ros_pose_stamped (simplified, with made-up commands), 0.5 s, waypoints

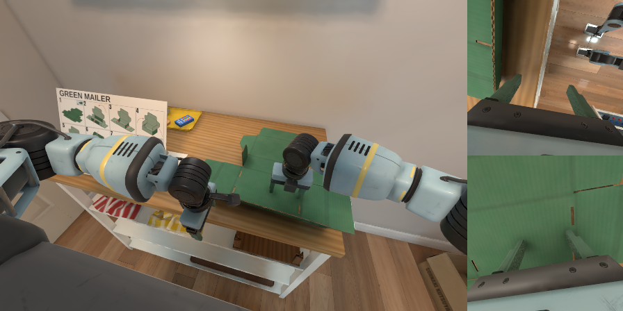R 547 -54 16, 11 0 -99, 1 -100 0, 80. L 375 163 40, 11 1 -99, -99 3 -11, 91. Base. Head 15 44. Camera 158 22 531, 69 19 -69, 26 -97 0
right_pose: {position: {x: 0.5473, y: -0.0544, z: 0.0157}, orientation: {x: -0.999, y: -0.003, z: -0.053, w: 0.002}}
right_gripper: {position: 0.0801}
left_pose: {position: {x: 0.3751, y: 0.1632, z: 0.0397}, orientation: {x: -0.695, y: 0.717, z: -0.035, w: 0.043}}
left_gripper: {position: 0.0906}
base: {forward: 0.0000, left: 0.0000, turn_left: 0.000}
head: {pan: 0.262, tilt: 0.769}

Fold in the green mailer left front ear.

right_pose: {position: {x: 0.5443, y: -0.0544, z: 0.0057}, orientation: {x: -0.999, y: -0.006, z: -0.043, w: 0.009}}
right_gripper: {position: 0.0799}
left_pose: {position: {x: 0.4394, y: 0.1664, z: 0.0295}, orientation: {x: -0.695, y: 0.716, z: -0.039, w: 0.047}}
base: {forward: -0.0001, left: 0.0002, turn_left: 0.000}
